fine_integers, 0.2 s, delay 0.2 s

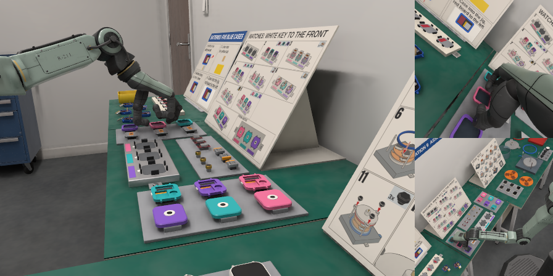R 451 455 813, -1 0 -100, 90 45 0, 28, tips 22 23 129, 22 89 130, 8 52 90, -13 49 80. Camera 709 -461 1050, -12 95 -28, 99 12 -3
45096,45510,81288,-16502,-26641,12,2849,2192,2313,12866,2213,8919,13016,765,5226,8993,-1343,4857,7975

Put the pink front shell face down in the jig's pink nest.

45088,45491,81330,-16522,-26644,-9,2151,2193,2823,12867,2214,8318,13015,803,5226,8976,-1343,4784,7983
